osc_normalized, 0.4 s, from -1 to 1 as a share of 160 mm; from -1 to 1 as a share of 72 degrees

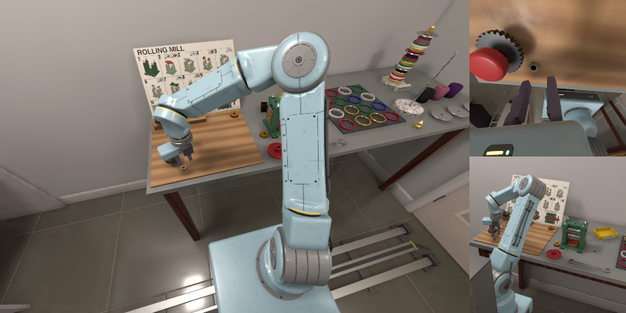R 436 227 64, 0 -1 -100, 33 -94 1, 27. Base. Camera 14 166 557, 61 -16 -78, -25 -97 0

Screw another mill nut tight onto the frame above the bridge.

[-0.015, 0.071, -0.063, -0.002, 0.001, 0.032, 0.25, 0.000, 0.000, 0.000]
